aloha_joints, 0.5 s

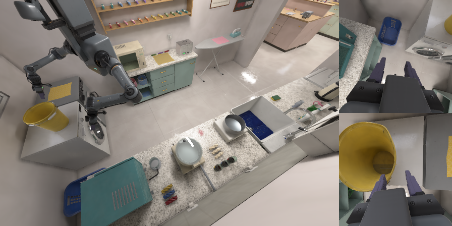R joints 24 68 -25 88 -63 -27 107, 524 -538 1177, 41 -9 -91, -35 -94 -6, 54. L joints 49 73 -65 128 -53 -30 104, 446 268 1217, 48 -20 -85, -40 -91 -1, 54. Torso joints 722. Base. Camera 432 1069 2045, -45 -33 -83, -56 83 -3
[0.851, 1.278, -1.137, 2.234, -0.919, -0.525, 1.814, 0.57, 0.413, 1.180, -0.440, 1.532, -1.096, -0.464, 1.875, 0.58, 0.722, 0.000, 0.000, 0.000]

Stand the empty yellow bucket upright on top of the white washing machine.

[0.852, 1.278, -1.137, 2.234, -0.920, -0.527, 1.815, 0.57, 0.262, 1.319, -0.436, 1.745, -1.016, -0.428, 2.038, 0.58, 0.722, 0.000, 0.000, 0.000]
